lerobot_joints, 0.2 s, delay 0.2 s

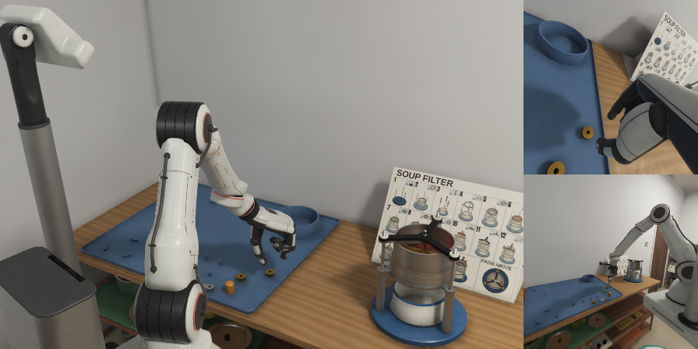R joints -34 24 116 -74 38 97, 588 240 83, 0 -1 -100, 95 -32 0, 25, tips 22 34 177, 21 99 178, 9 62 105, -14 57 94, -30 56 85. Torso joints 519. Base. Camera -442 -795 1036, 63 65 -42, 71 -71 -4
{"j1.pos": -33.8, "j2.pos": 24.3, "j3.pos": 115.9, "j4.pos": -74.0, "j5.pos": 37.6, "j6.pos": 96.9, "grip.pos": 18, "thumb_x.pos": 21.7, "thumb_y.pos": 34.2, "thumb_z.pos": 176.6, "index_x.pos": 21.2, "index_y.pos": 98.6, "index_z.pos": 178.2, "middle_x.pos": 9.3, "middle_y.pos": 62.1, "middle_z.pos": 105.4, "ring_x.pos": -14.2, "ring_y.pos": 57.2, "ring_z.pos": 94.2, "little_x.pos": -30.5, "little_y.pos": 55.7, "little_z.pos": 84.7, "t1.pos": 518.7, "forward.pos": 0.0, "left.pos": 0.0, "turn_left.pos": 0.0}

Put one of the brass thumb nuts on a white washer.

{"j1.pos": -34.9, "j2.pos": 26.0, "j3.pos": 115.3, "j4.pos": -75.5, "j5.pos": 38.0, "j6.pos": 99.7, "grip.pos": 18, "thumb_x.pos": 21.5, "thumb_y.pos": 35.0, "thumb_z.pos": 176.2, "index_x.pos": 20.9, "index_y.pos": 98.5, "index_z.pos": 178.1, "middle_x.pos": 9.2, "middle_y.pos": 62.2, "middle_z.pos": 105.6, "ring_x.pos": -15.0, "ring_y.pos": 57.2, "ring_z.pos": 93.9, "little_x.pos": -30.1, "little_y.pos": 55.7, "little_z.pos": 84.7, "t1.pos": 518.7, "forward.pos": 0.0, "left.pos": -0.1, "turn_left.pos": 0.0}
